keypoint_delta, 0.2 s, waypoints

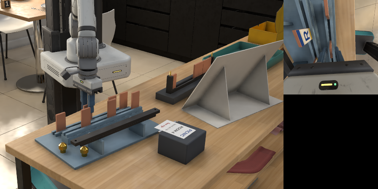R -166 660 1371, -1 100 0, -69 -1 72, 27. Base. Camera 732, 2 40 92, 100 -4 0

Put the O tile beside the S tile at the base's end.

R500504501500499499500499499 B500500500
